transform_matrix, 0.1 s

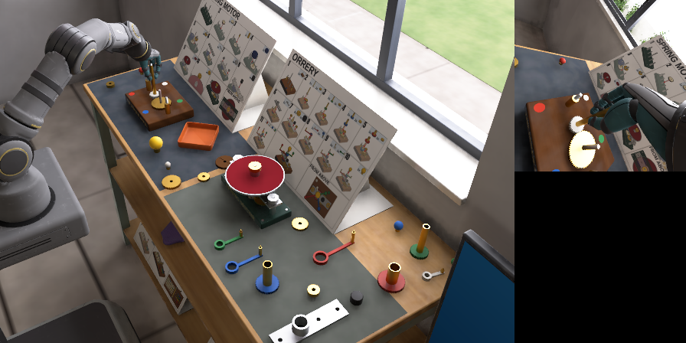R 537 355 108, 0 0 -100, 85 52 0, 4, tips 14 29 104, 20 45 105, 6 46 105. Base. Camera 41 -1087 1043, 38 64 -66, 86 -52 0
matrix: -0.524 0.852 -0.005 0.537 0.852 0.524 0.002 0.355 0.004 -0.003 -1.000 0.108; gripper: 0.004; thumb: 0.014 0.029 0.104; index: 0.020 0.045 0.105; middle: 0.006 0.046 0.105
base: 0.000 0.000 0.000

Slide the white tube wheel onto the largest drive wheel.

matrix: -0.524 0.852 -0.004 0.536 0.852 0.524 0.003 0.356 0.005 -0.002 -1.000 0.103; gripper: 0.000; thumb: 0.014 0.035 0.102; index: 0.019 0.044 0.105; middle: 0.006 0.043 0.104
base: 0.000 0.000 0.001
